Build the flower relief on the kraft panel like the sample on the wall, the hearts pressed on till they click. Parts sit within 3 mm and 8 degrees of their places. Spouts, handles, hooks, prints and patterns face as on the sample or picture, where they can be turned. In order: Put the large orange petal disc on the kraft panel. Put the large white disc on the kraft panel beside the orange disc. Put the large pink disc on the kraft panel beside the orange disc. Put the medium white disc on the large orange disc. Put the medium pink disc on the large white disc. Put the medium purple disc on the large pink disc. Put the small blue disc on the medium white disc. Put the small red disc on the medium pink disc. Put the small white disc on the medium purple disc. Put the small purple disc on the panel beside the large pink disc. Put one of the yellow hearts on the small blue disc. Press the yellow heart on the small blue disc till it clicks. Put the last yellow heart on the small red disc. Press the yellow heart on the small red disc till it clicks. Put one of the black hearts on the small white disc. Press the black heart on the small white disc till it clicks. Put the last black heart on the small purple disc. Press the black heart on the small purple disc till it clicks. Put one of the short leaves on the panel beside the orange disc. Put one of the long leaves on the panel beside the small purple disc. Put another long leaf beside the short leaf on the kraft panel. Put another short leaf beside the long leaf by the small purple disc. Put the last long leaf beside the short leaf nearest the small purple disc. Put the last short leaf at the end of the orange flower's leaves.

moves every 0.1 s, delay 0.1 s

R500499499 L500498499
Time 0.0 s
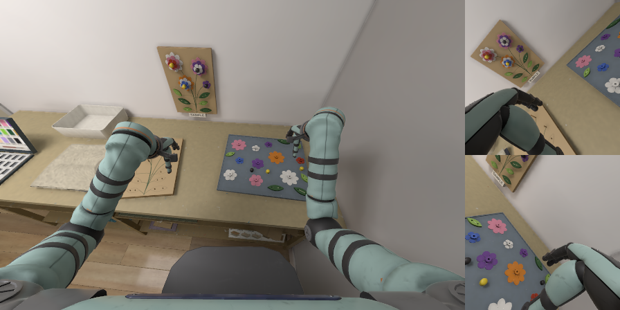C551 R558607350500600500502500600081t513490603i518589604m503590605e562613274 L450603332500600500498500400081t513510603i518411604m503410605e405606272 E500548

R500500499e497501500
R500503499e491505501 L501497499e499502505
R500508499e487510501 Le498503509
R501512499e485514502 L500498499e495504512
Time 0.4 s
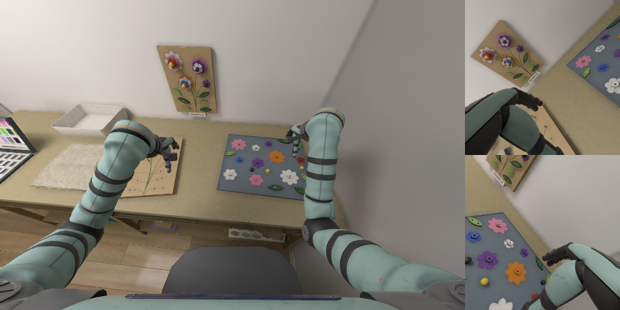C551 R558607350500600500502500600081t513490603i518589604m503590605e561613274 L450601331500600500498500400081t513510603i518411604m503410605e405604272 E500548

R501514499e484516503 Le492502515
R500515499e483518504 Le488500517
R500516499e483518504 Le486497518
R500516499e483517504 Le485494518
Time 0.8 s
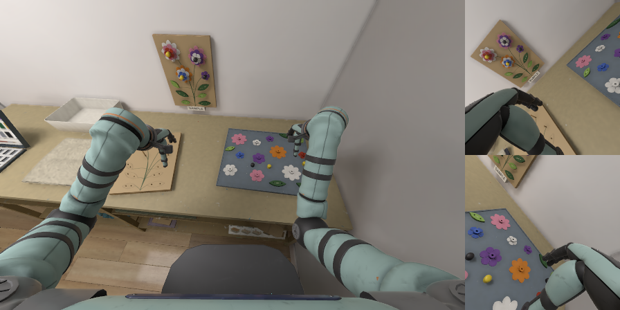C552 R558607347500600500502500600081t513490603i518589604m503590605e554612272 L450594329500600500498500400081t513510603i518411604m503410605e402598276 E500548

R500514499e483515504 Le486493516
R501512499e483513504 Le488494513
R501509499e483509504 L501499499e492496510
R500506498e484504503 Le495498506
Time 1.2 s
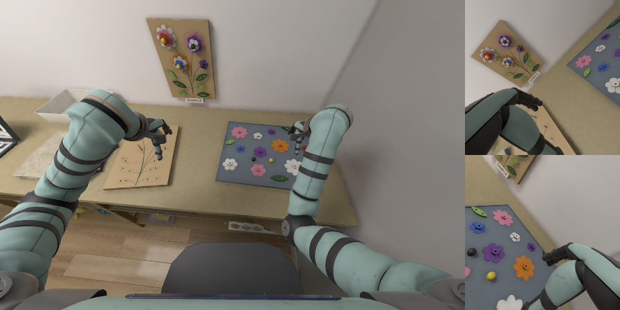C554 R558606344500600500502500600081t513490603i518589604m503590605e546611270 L450586325500600500498500400081t513510603i518411604m503410605e395587279 E500548

Re486499502
hold
hold
R501499499
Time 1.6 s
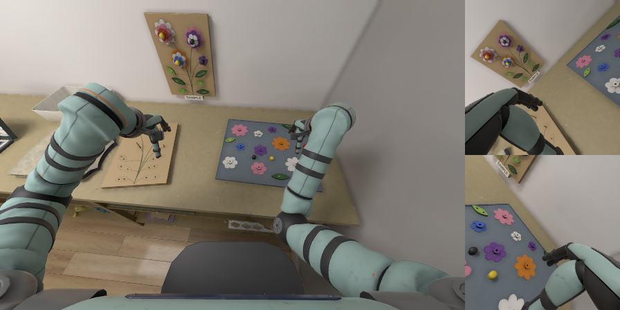C554 R558605343500600500502500600081t513490603i518589604m503590605e540610270 L450584325500600500498500400081t513510603i518411604m503410605e394583280 E500548

L501499499
hold
E488497
E461489
E429481
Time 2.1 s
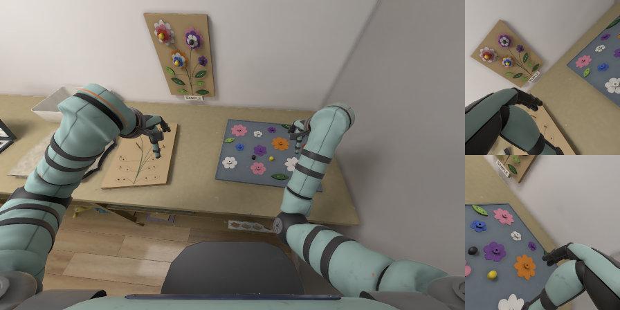C554 R556605344500600500501500600081t513490603i518589604m503590605e540610270 L449584324500600500499500400081t513510603i518411604m503410605e393584279 E500548

E406475
E402474
E420478
E452487
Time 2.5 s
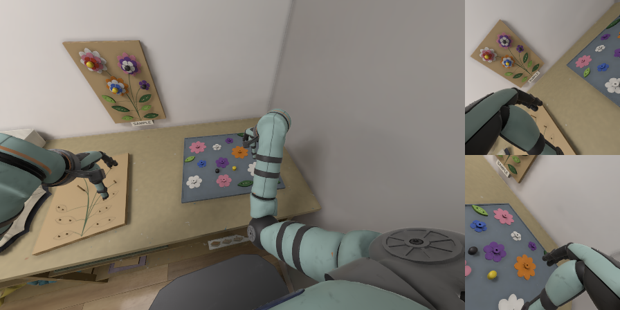C548 R514607355500600500466500594081t513490603i518589604m503590605e523612280 L419586300500600500534500406081t513510603i518411604m503410605e382586238 E480543

hold
hold
hold
hold
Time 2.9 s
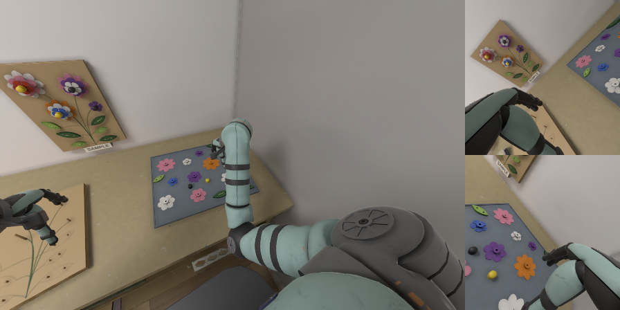C545 R493609355500600500451500587081t513490603i518589604m503590605e514613283 L409587285500600500549500413081t513510603i518411604m503410605e382587218 E470540

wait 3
Ri499500500m500492500
Ri497500500m500471494
Ri496500500m501454476
Ri496500500m502459464
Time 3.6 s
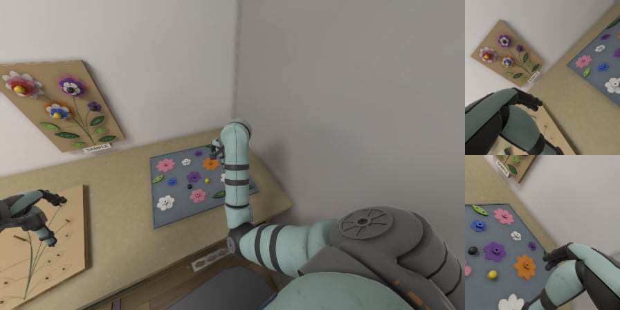C545 R492609355500600500451500587077t513490603i516589604m503569602e514613283 L409587285500600500549500413081t513510603i518411604m503410605e382587218 E470540

Rm503478468
hold
hold
Rm500499495
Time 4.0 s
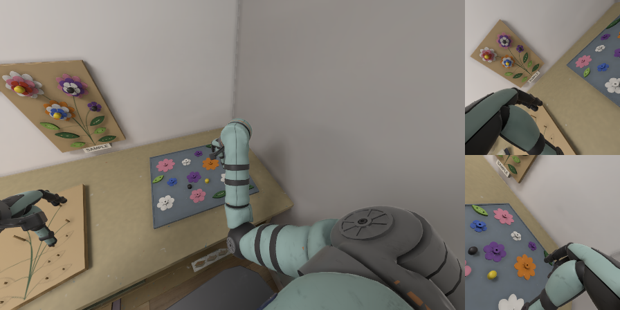C545 R492609355500600500451500587061t513490603i513589604m505537566e514613283 L409587285500600500549500413081t513510603i518411604m503410605e382587218 E470540

R500500502t500503501i500492501
R498506508t500508501i500486494e511503508
R494514516t500511497i500485489e524507516
R490522526t500512492i500489487e537506526
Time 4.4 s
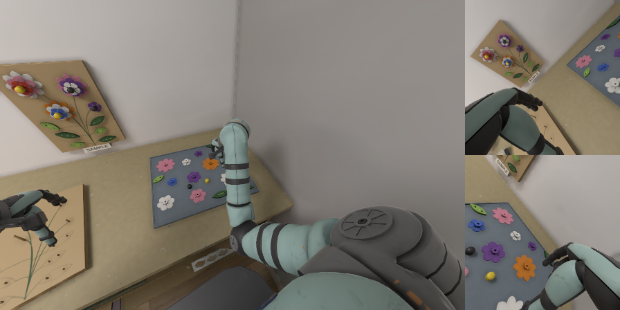C545 R491611358500600500451500587049t513495605i513576602m505536562e516614284 L409587285500600500549500413081t513510603i518411604m503410605e382587218 E470540

R487528533t500511487i501491492e544502534
R486532536501501501500t500510489i501490497e543494537
R486533537t500511493i500495499e533488535
R486531535t500510497i500496500e516484528
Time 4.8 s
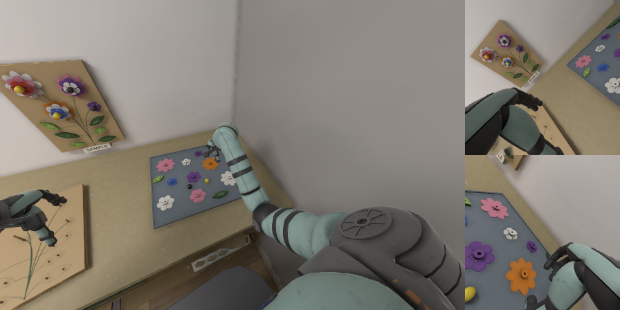C545 R485624372501600500452501588027t513510592i514563591m505536562e533614297 L409587285500600500549500413081t513510603i518411604m503410605e382587218 E470540

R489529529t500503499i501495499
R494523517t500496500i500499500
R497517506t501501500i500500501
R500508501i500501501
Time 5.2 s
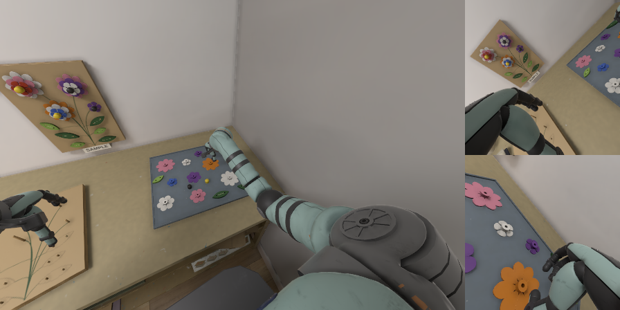C545 R481637383501600500452500588022t513514591i514560591m505536562e537609306 L409587285500600500549500413081t513510603i518411604m503410605e382587218 E470540

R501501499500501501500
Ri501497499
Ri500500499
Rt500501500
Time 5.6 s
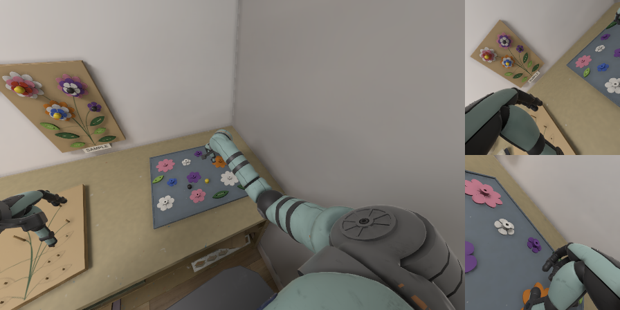C545 R481638383500600500453500588018t514517590i514559591m505536562e537609306 L409587285500600500549500413081t513510603i518411604m503410605e382587218 E470540

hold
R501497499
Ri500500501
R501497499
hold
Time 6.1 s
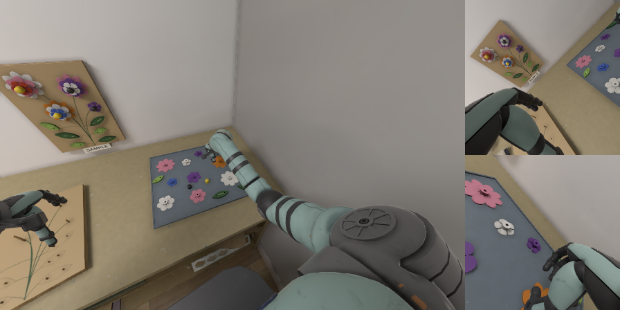C545 R481638383500600500453500588018t514518590i514560591m505536562e537609306 L409587285500600500549500413081t513510603i518411604m503410605e382587218 E470540

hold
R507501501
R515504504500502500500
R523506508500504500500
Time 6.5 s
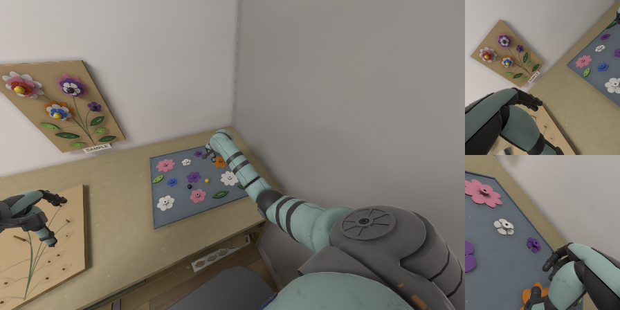C545 R482638383500600500453500588017t514518590i514560592m505536562e538609306 L409587285500600500549500413081t513510603i518411604m503410605e382587218 E470540

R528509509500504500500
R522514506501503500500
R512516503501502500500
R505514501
